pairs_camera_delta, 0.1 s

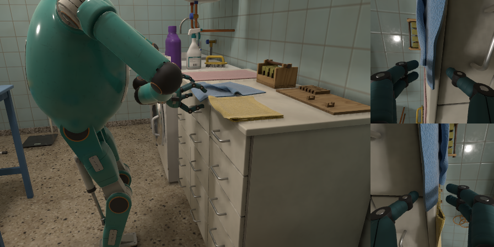R 66 -103 1109, 97 2 23, 9 -95 -30, 48, tips 0 -33 145, 12 32 146, -12 32 146. L 24 -170 1297, 97 4 23, -11 95 31, 49, tips 0 34 146, 12 -32 146, -12 -33 147. Base. Camera 1133, -1 -94 -34

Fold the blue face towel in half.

R: position x=+0 y=-2 z=+0 rotation rx=+0.0 ry=+0.0 rz=+0.0 grip=-8 thumb thumb_x=+0 thumb_y=+5 thumb_z=+0 index index_x=+0 index_y=-5 index_z=+0 middle middle_x=+0 middle_y=-5 middle_z=+0 | L: position x=-1 y=-3 z=-1 rotation rx=+0.0 ry=+0.0 rz=+0.0 grip=-8 thumb thumb_x=+0 thumb_y=-5 thumb_z=+0 index index_x=+0 index_y=+5 index_z=+0 middle middle_x=+0 middle_y=+5 middle_z=+0 | base forward=+0 left=+0 turn_left=+0.0
